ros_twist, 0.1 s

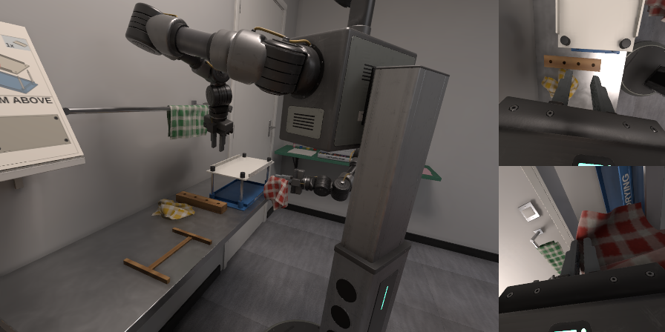R 417 -117 118, 85 53 -1, -10 13 -99, 8. L 459 190 284, 28 -17 -95, -92 -34 -21, 31. Base. Camera -382 667 487, 76 -58 -28, -59 -81 7

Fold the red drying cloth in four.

right_twist: {linear: {x: -0.001, y: -0.021, z: 0.088}, angular: {x: -0.26, y: 0.04, z: 0.21}}
right_gripper: {position: 0.003}
left_twist: {linear: {x: 0.000, y: 0.000, z: 0.000}, angular: {x: 0.00, y: 0.00, z: 0.00}}
left_gripper: {position: 0.031}
cmd_vel: {linear: {x: 0.000, y: 0.000}, angular: {z: 0.00}}
